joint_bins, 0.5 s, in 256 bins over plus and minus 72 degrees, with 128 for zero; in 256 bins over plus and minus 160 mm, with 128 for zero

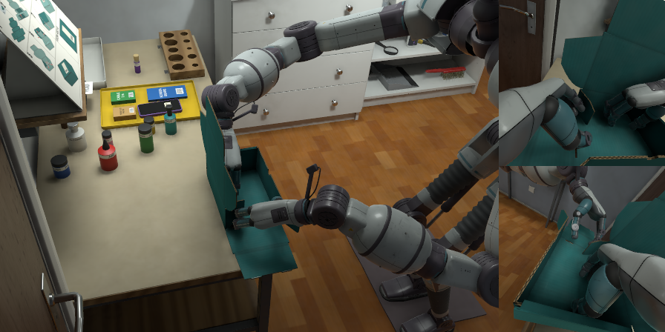R joints 88 34 -66 83 90 -64 -43, 778 -54 823, 0 0 -100, 15 99 0, 54, tips 21 21 153, 30 95 155, 6 95 154. L joints 45 30 -21 110 39 -55 59, 749 96 850, 15 -73 -67, -98 -20 0, 50, tips 21 -23 153, 29 -93 155, 6 -94 155. Torso joints 430. Base. Camera 1041 1092 1913, -20 -73 -66, -97 25 2

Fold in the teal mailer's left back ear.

128 128 128 128 128 128 128 119 129 128 128 128 129 128 128 128 128 127 110 127 130 91 118 150 106 128 128 128 129 128 127 128 128 128 128 128 128 128
